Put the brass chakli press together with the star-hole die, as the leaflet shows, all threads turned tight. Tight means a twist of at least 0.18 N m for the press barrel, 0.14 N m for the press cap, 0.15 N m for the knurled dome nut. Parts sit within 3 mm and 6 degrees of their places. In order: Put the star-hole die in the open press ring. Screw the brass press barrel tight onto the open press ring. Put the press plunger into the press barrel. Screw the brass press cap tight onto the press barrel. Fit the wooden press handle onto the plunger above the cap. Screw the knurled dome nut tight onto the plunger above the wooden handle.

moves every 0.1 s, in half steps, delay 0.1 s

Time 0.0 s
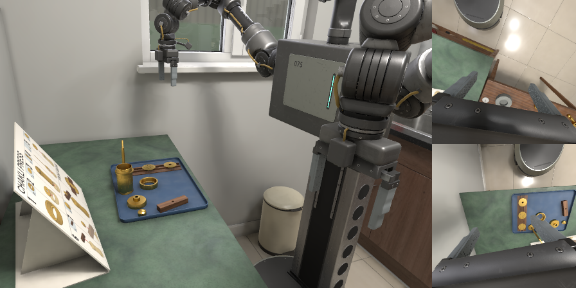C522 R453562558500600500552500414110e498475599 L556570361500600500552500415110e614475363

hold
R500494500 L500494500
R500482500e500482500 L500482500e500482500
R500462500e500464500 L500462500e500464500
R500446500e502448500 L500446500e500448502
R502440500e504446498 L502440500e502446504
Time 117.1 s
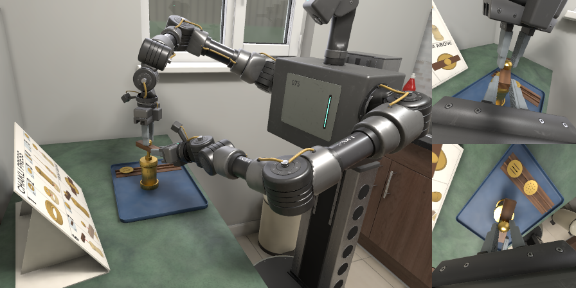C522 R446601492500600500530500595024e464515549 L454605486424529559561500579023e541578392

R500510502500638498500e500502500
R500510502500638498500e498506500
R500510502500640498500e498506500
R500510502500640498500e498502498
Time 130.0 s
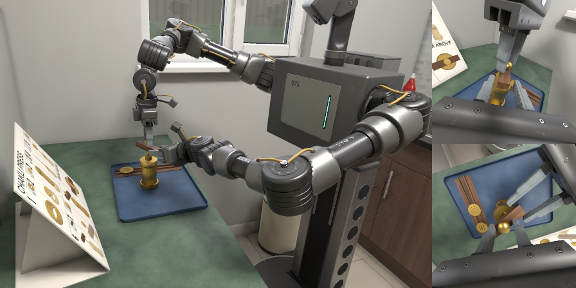C522 R446601493500600500535500406037e463516549 L454605486425529559562500579040e541578392

R502400498e534426498 L575482442500500500500
R502396498e538424496 L578482438
R502412500e536434494 L567486448
R500442502e526456495 L544490466
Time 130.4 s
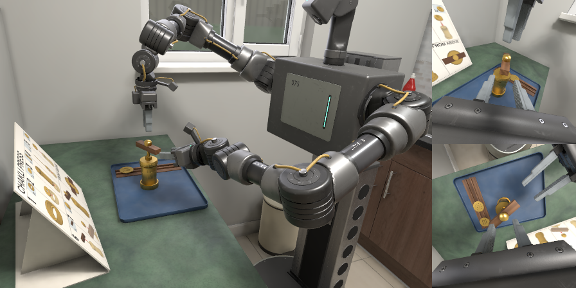C522 R446585492500600500535500406037e469504549 L466602477424529559561500579040e549577380

R498472502e512480499
R498492502
hold
hold
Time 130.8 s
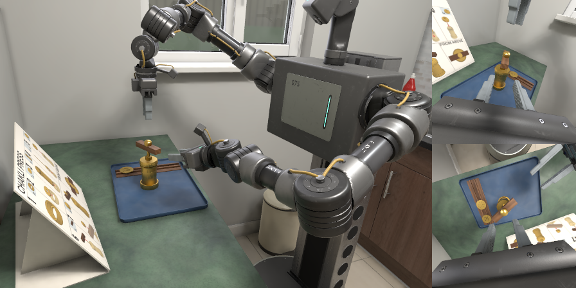C522 R446577493500600500535500406037e472498548 L471601473425529559561500579040e553576375

hold
hold
hold
R500502500 L500500500
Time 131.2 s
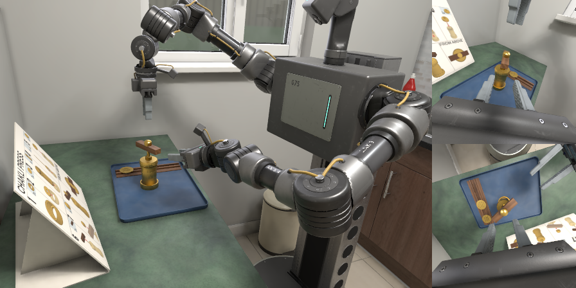C522 R446578493500600500535500406037e472498548 L471601473425529559561500579040e553576375

hold
hold
hold
hold
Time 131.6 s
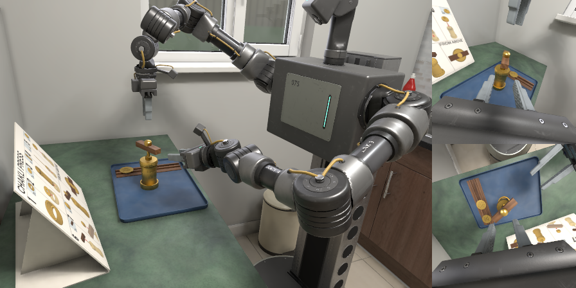C522 R446578492500600500535500406037e472498548 L471601473425529559561500579040e553576375

hold
hold
hold
hold
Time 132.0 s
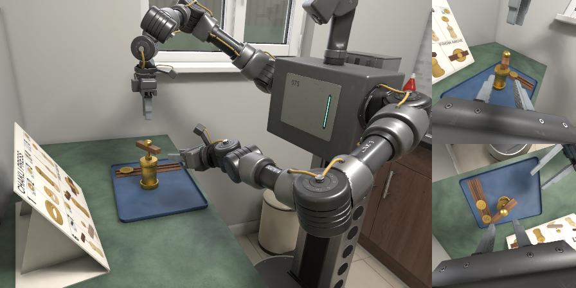C522 R446578493500600500535500406037e472498548 L471601473425529559561500579040e553576375

hold
hold
hold
hold
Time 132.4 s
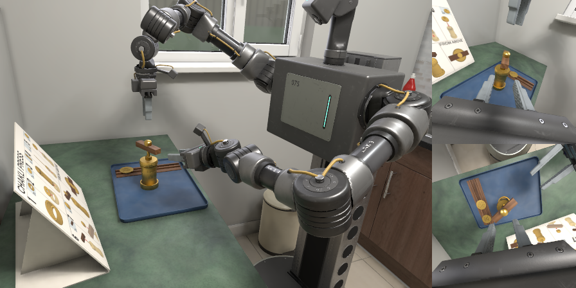C522 R446578492500600500535500406037e472498548 L471601473425529559561500579040e553576375

done
